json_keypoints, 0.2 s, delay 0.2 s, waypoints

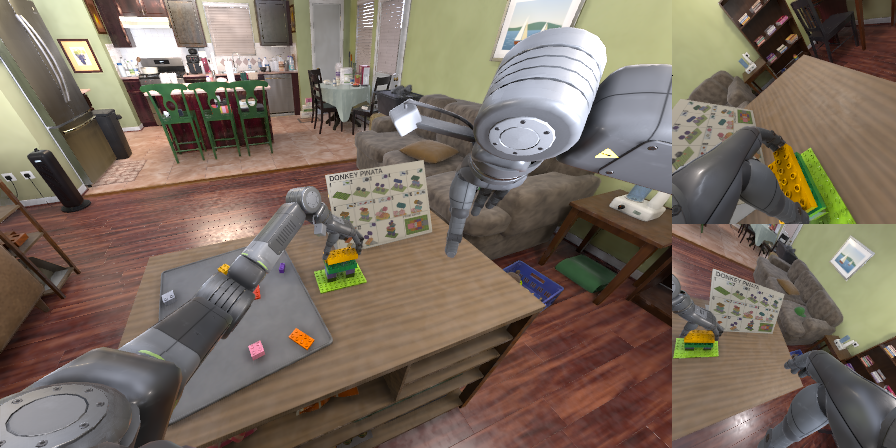R 437 7 427, 0 0 -100, 100 0 0, 96, tips 15 -12 123, 21 106 124, 4 106 125, -13 107 122, -28 104 102. L 599 269 132, -1 1 -100, -67 74 1, 91, tips 15 8 124, 24 -98 126, 6 -98 125, -10 -43 56, -22 -42 51. Base. Camera 73 39 661, 73 35 -59, 43 -90 0
{"right": {"points": [437.5, 7.3, 546.9, 379.2, 7.1, 427.0, 495.2, 7.0, 426.8], "thumb": [14.9, -12.0, 123.1], "index": [21.1, 105.6, 124.2], "middle": [3.9, 106.3, 125.3], "ring": [-12.6, 106.7, 121.6], "little": [-28.2, 104.3, 102.2]}, "left": {"points": [600.0, 268.2, 251.7, 562.2, 310.1, 132.1, 636.6, 228.0, 131.2], "thumb": [14.9, 7.5, 124.4], "index": [23.6, -98.2, 125.7], "middle": [6.3, -98.3, 125.0], "ring": [-10.3, -43.0, 55.8], "little": [-22.0, -41.6, 50.6]}, "base": [0.0, 0.0, 0.000]}

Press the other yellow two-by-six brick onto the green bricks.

{"right": {"points": [438.0, 6.7, 546.7, 379.7, 6.5, 426.8, 495.7, 6.4, 426.5]}, "left": {"points": [602.1, 269.3, 234.2, 569.0, 306.1, 114.8, 633.5, 234.4, 113.7], "thumb": [15.0, -11.2, 126.7], "index": [23.6, -89.2, 126.7], "middle": [6.2, -89.1, 125.1], "ring": [-10.6, -42.6, 55.7], "little": [-21.2, -40.6, 51.3]}, "base": [-0.1, 0.2, 0.000]}
